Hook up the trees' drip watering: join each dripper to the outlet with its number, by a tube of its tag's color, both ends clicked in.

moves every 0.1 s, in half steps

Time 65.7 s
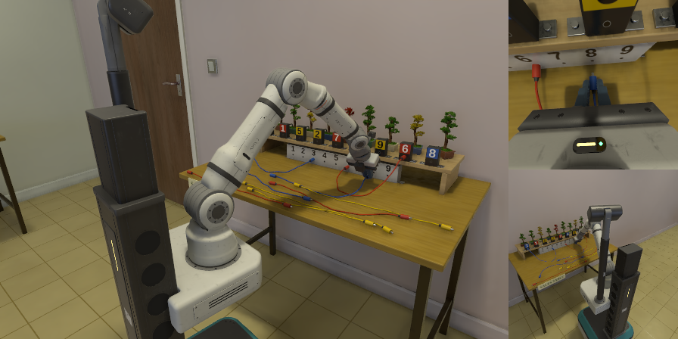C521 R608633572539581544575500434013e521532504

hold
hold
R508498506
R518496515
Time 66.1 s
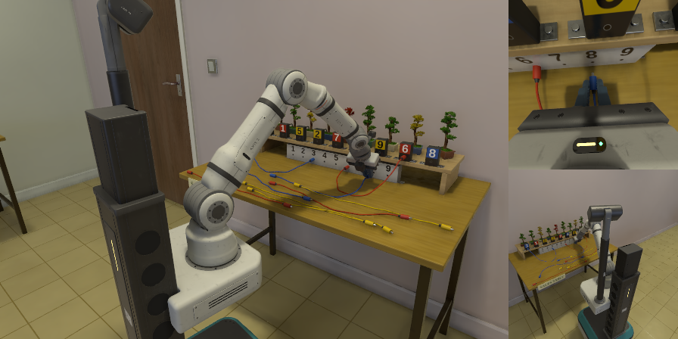C521 R609632573539581544575500434013e521533504

R521498521
R521498522503500499500
R518498519
R513498515
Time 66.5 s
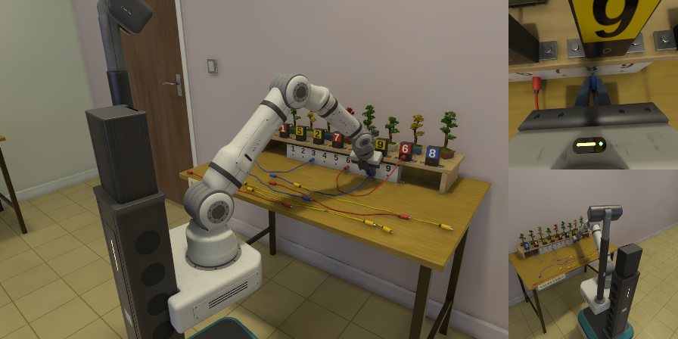C521 R613632576538581545575500434013e524536506

R511498514501500498500
R515498516
R516500518
R519500522504500495500
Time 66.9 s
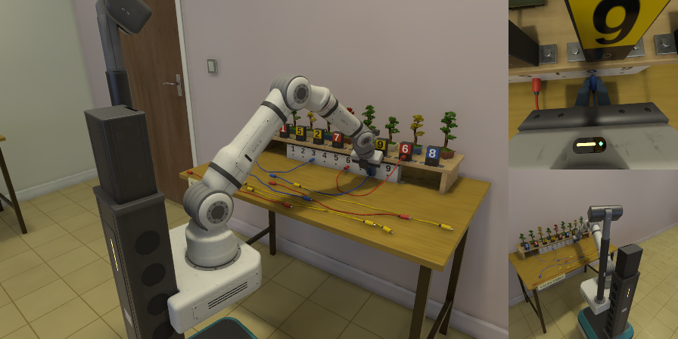C521 R613632577538582544576500435013e525537507

R521500522
R522500525
hold
hold
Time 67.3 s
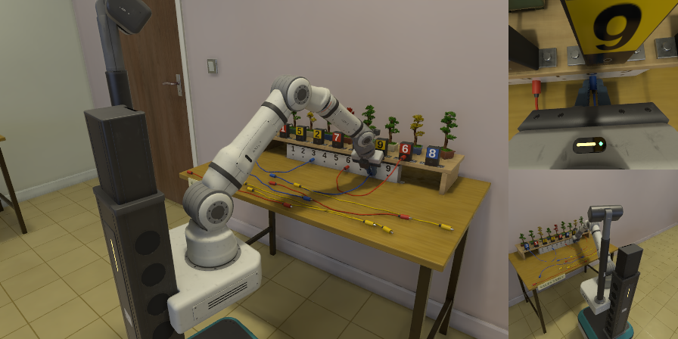C521 R614632577538582544575500434013e525538507

R519500522
R520500524
hold
hold
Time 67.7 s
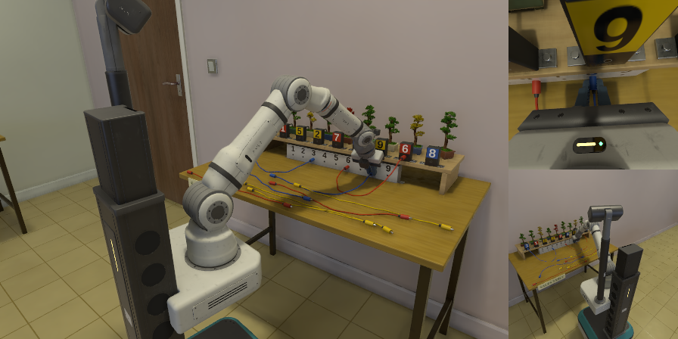C521 R614632577537582543575500434013e525538508

R512500517
R507500510505500494500
R501500503504500495500
R498500499
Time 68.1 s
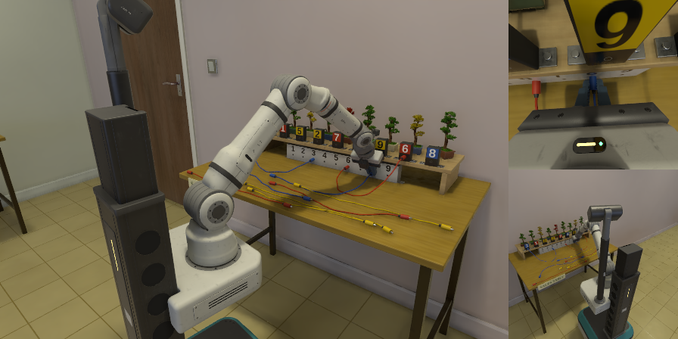C521 R614632577539581544575500434013e525537507

hold
R496500498500500500500
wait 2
R496500498499498502513
hold
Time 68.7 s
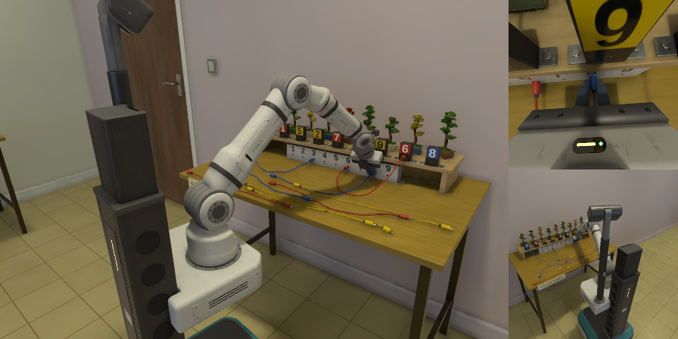C521 R614632577539580545575500434013e524537507

hold
hold
hold
hold
R501496498
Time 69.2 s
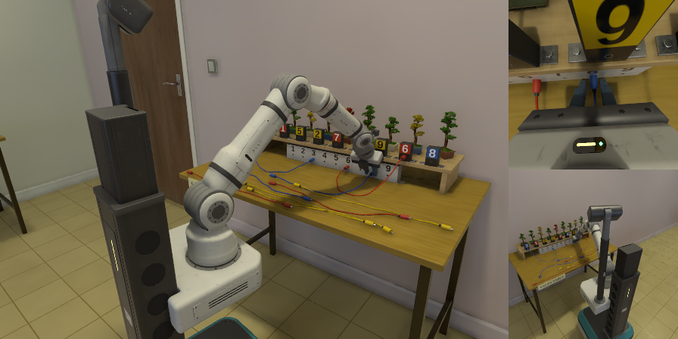C521 R613632577539581545576500435026e524537507

R496488494
R490476489500498500500
R479456484500494500500
R467444481500486500500
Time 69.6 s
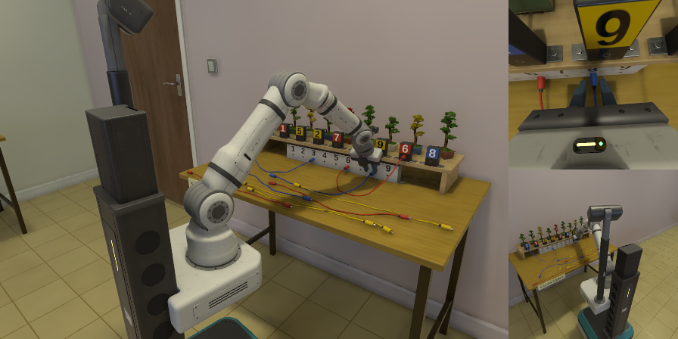C521 R612628575538581545577500436026e522533505

R447448491500476500500
R432464504500466500500
R420482516500462500500
R415490518499460502500
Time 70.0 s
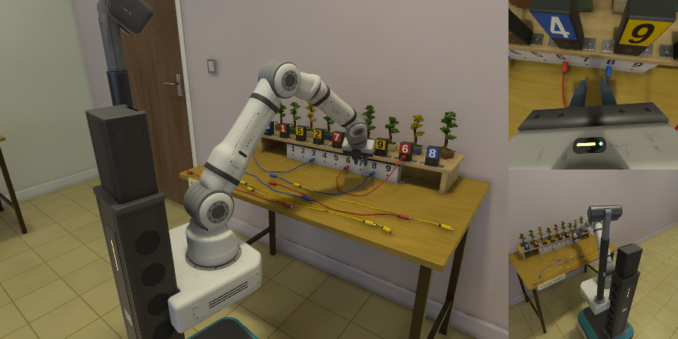C521 R599620575528581552588500453026e515526500

R410498519499460502500
R412500519499460502500
R410500519500460500500
R410498519500460500500
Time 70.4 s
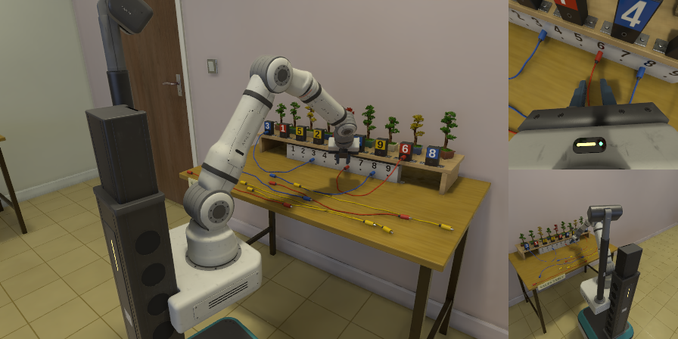C521 R581620579513581557598500479026e510523499

R410500519500460500500
R412500519499460502500
R410500519499460502500
R410498519499460502500
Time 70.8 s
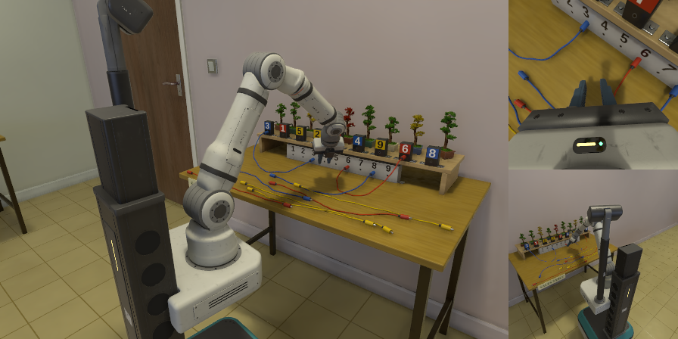C521 R563620583497581558600500506026e505520500

R410498519500460500500
R410500519500460500500
R411500517500460500500
R411500517499460502500
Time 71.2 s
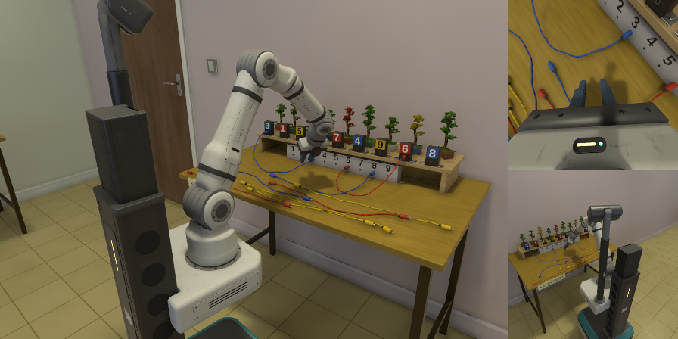C521 R545620587481581555594499533026e500519502

R412500519499460502500
R412500519500460500500
R410500519500460500500
R413500518500462500500
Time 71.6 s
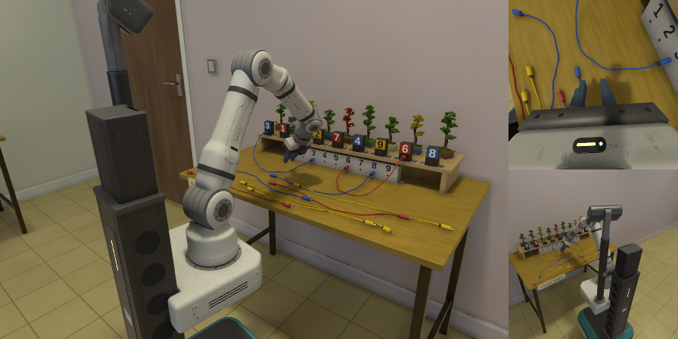C521 R527620590467582547581500558026e497519505

R420504516500464500500
R432508513500468500500
R459516508499476502500
R483522503499484502500
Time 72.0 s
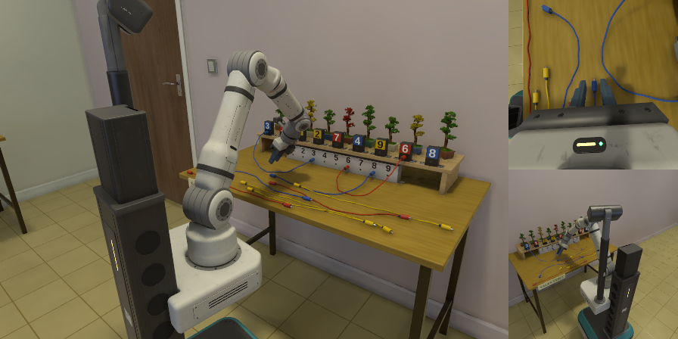C521 R514621593457582538567500574026e494520509

R498518499
R500508500
hold
hold
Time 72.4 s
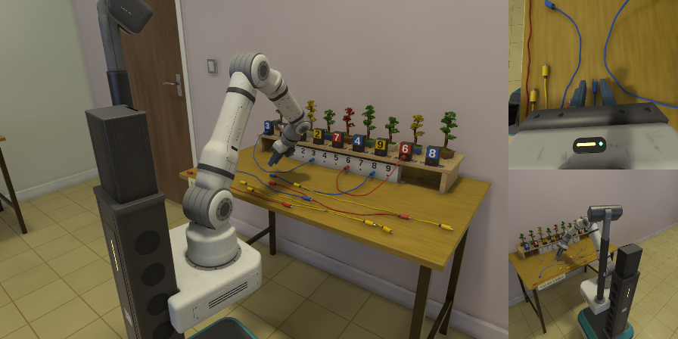C521 R513624593456582537564500577026e495521510

hold
R501508498500502500500
R501518498500506500500
R502534501500512500500
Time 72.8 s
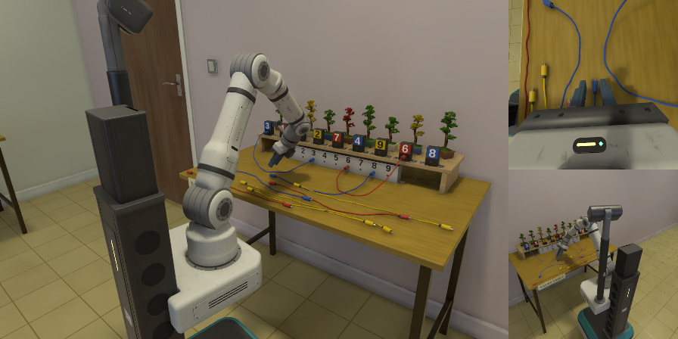C521 R514626593456582538566500575026e496521511

R504544502500514500500
R504548502500512500500
R502542501
R500532500
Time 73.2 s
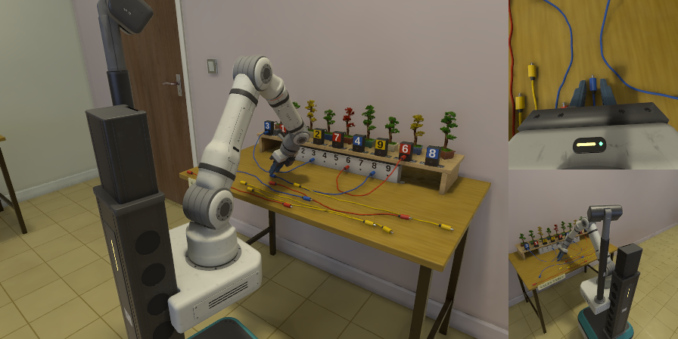C521 R514634593459582541571500570026e498524513

R500524500
R500512500
hold
hold
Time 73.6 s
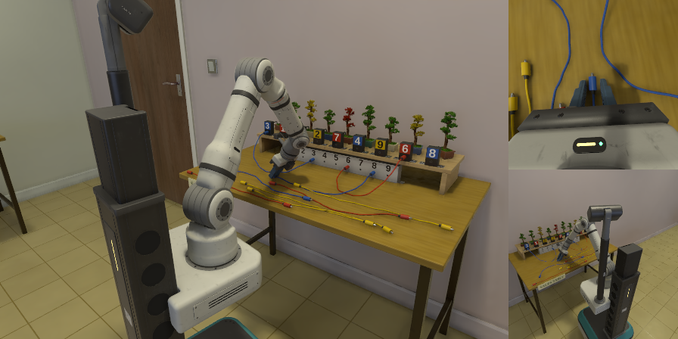C521 R514638593459582541571500570026e499525515

R500500500500502500474
hold
hold
hold
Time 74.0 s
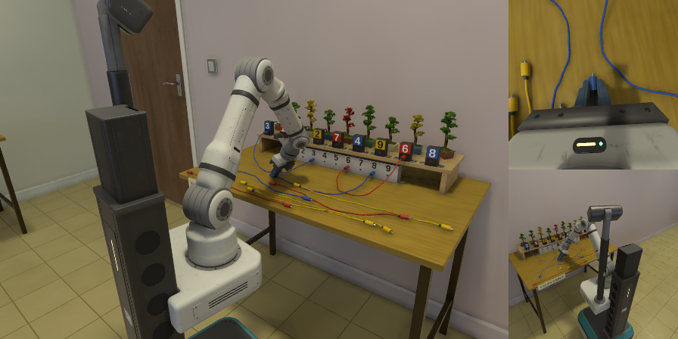C521 R514638593460582541572500570013e499525515

hold
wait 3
R500486500
R503470499500502500500
R515448491501508498500
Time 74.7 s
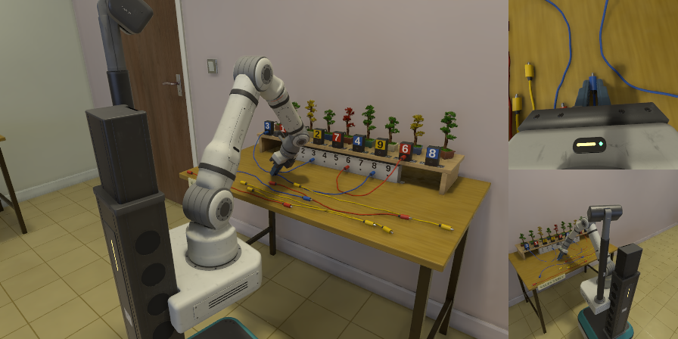C521 R514634593460582542572500569013e498524514

R535436481500514500500
R566446466500522500500
R590466455500530500500
R603480448500534500500
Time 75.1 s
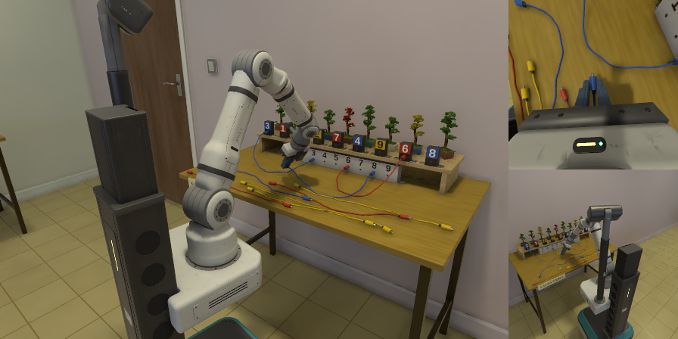C521 R529625586468582548583500556013e497519505

R605480447500534500500
R605480447498534499500
R605482449498534499500
R605482449500536500500
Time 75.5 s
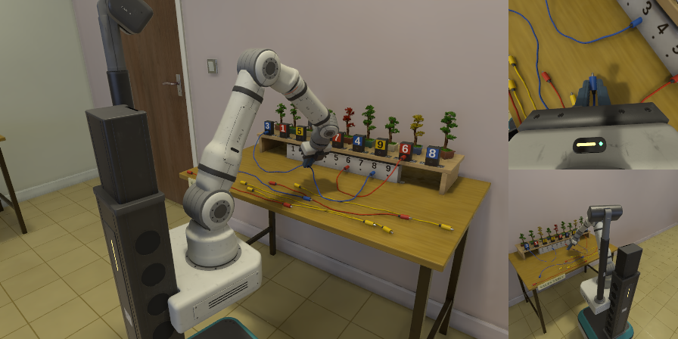C521 R550621576480582554594500535013e502518498

R605482447500536500500
R605480447500534500500
R605480447498534499500
R607480448499534497500
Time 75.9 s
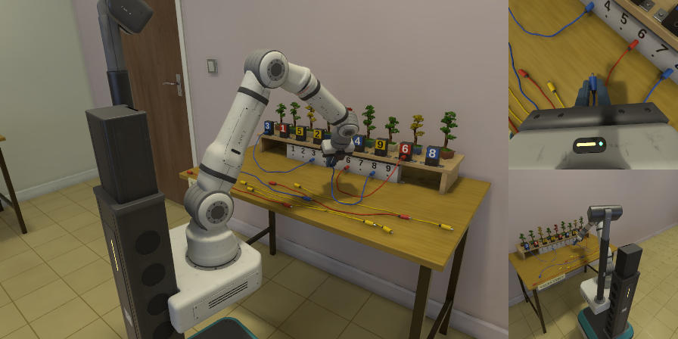C521 R571617565493582557599501511013e507519492

R605482447501536498500
R605482447501534498500
R605480447500534500500
R606480449498534499500
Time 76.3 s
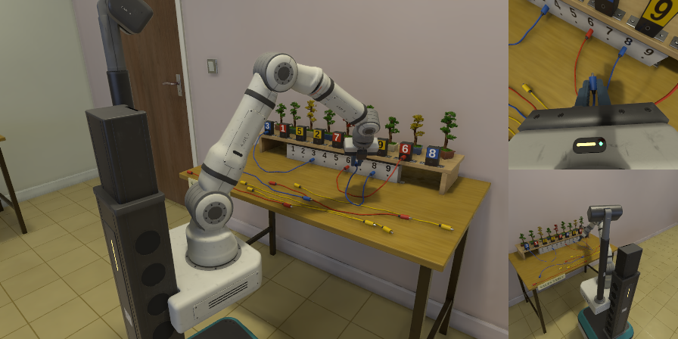C521 R593613554507582557599501487013e512521488

R605480449500536500500
R605482447500536500500
R606482445500536500500
R607482448499534497500
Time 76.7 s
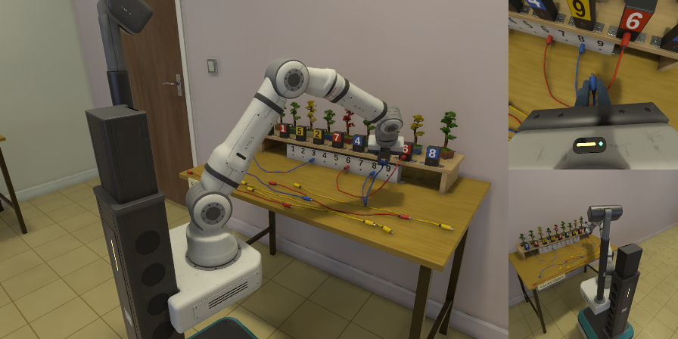C521 R614609544520582554593501463013e519525485

R606482451499534497500
R604488455499534497500
R602494465500532500500
R595506479500528500500
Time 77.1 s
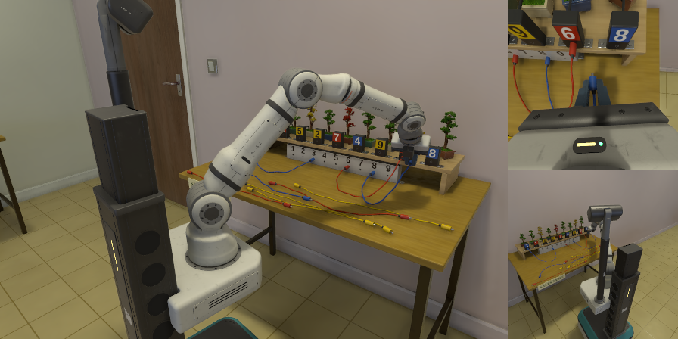C521 R635607535532582548583501444013e528531484

R586514495500526500500
R564518505501520498500
R541514507501512498500
R519508506
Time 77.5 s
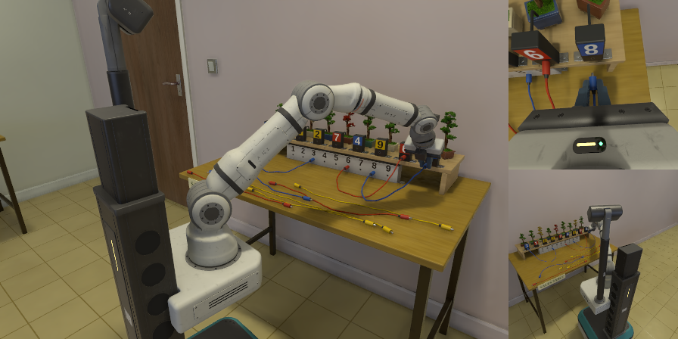C521 R647610536538582544575501434013e537540486

hold
hold
hold
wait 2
R507498508
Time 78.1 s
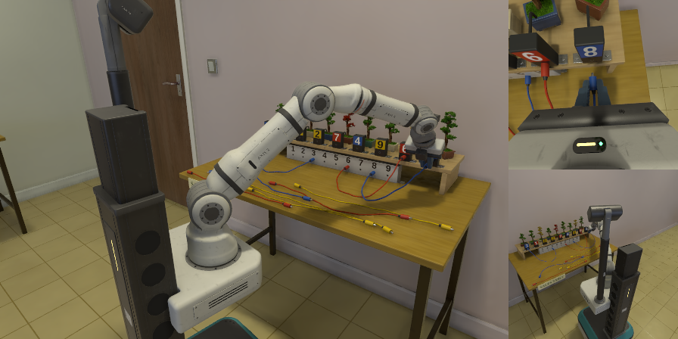C521 R647610536538581544575500434013e537541486

R517498516
R522498523499502497500
R521498522
R518498519
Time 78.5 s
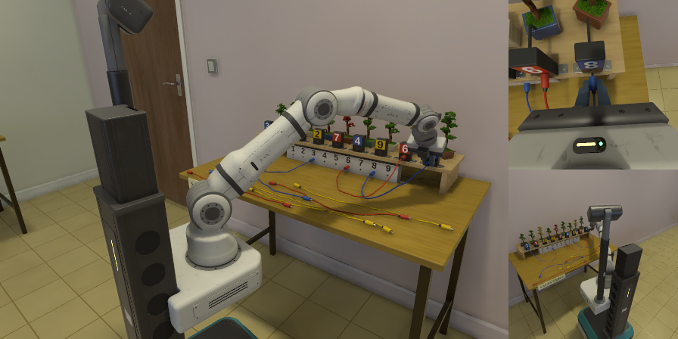C521 R651610541539581543575499434013e540545489

R515500516
R511500514503500499500
R513500515
R516500518
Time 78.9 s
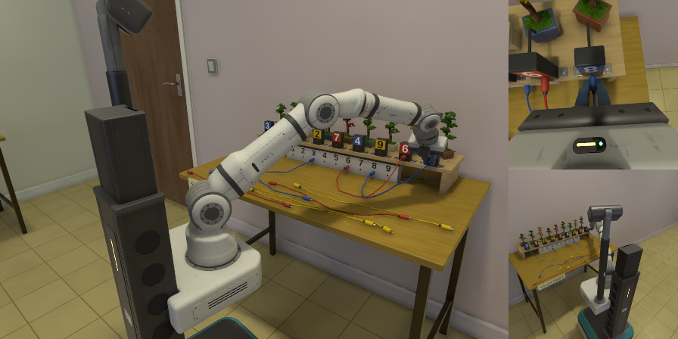C521 R652610542538582543575500434013e542547490

R517500521
R521500522504500495500
R522500525
R521500522
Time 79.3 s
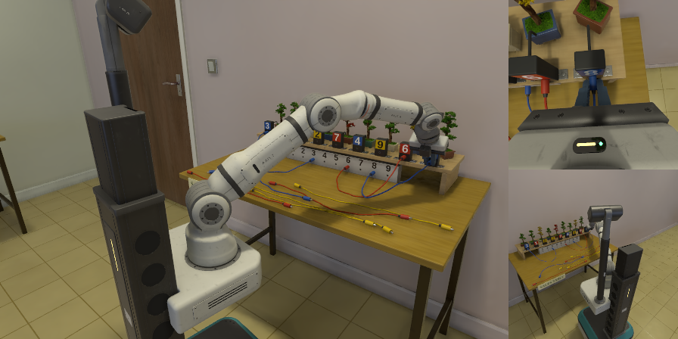C521 R652610542537582543575501434013e543550490

R518500519505502494500
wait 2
R519500522
R521500522
hold
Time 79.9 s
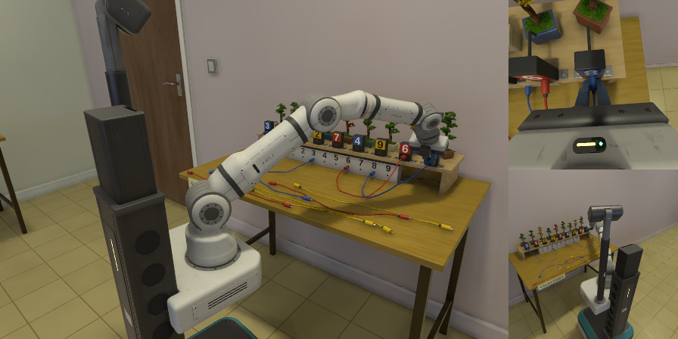C521 R652610542537582543575501434013e543550490

hold
R515500516
R507500508503502493500
R503500503502502495500
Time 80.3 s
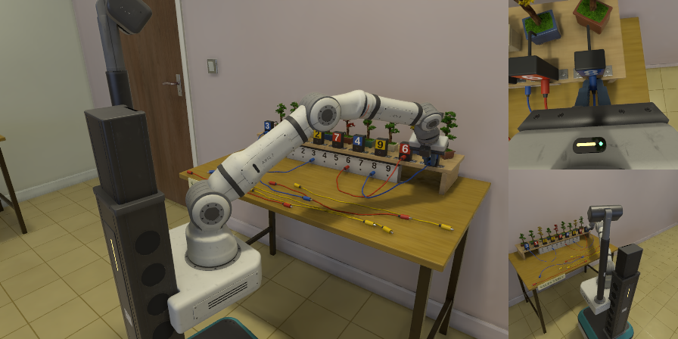C521 R652610542538582543575500434013e543549490

R498500499
R499500497
hold
hold
R499500497499500502513
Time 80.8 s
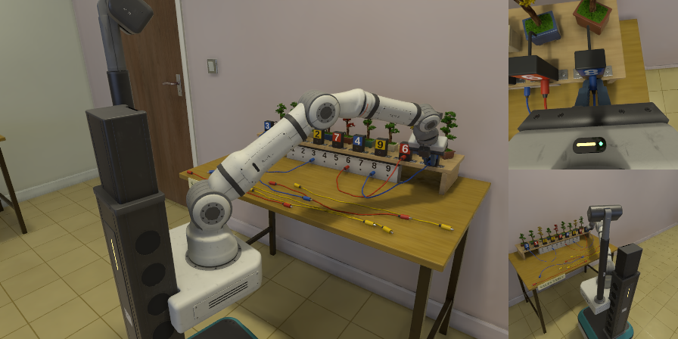C521 R652610542539581544575500434013e542547490

hold
hold
R498498499
hold
